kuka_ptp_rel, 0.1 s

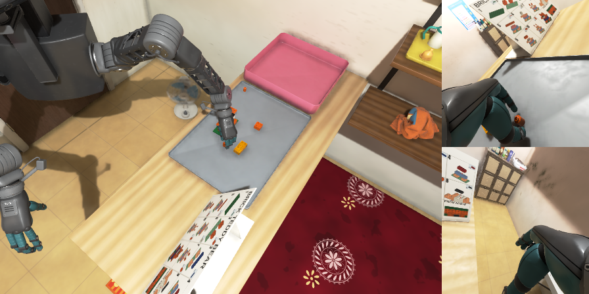R joints 97 15 -83 80 -119 84 -116, 636 10 1011, 0 0 -100, 100 0 0, 96, tips 15 -12 123, 21 106 124, 4 106 125, -13 107 122. L joints 139 29 121 113 -79 -47 -137, 314 631 809, 0 1 -100, -98 -18 0, 19, tips 15 -23 124, 15 -71 125, 6 -44 74, -10 -40 66. Torso joints 229. Base. Camera 950 424 1781, -53 16 -83, 21 98 5

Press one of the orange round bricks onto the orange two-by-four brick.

; hold
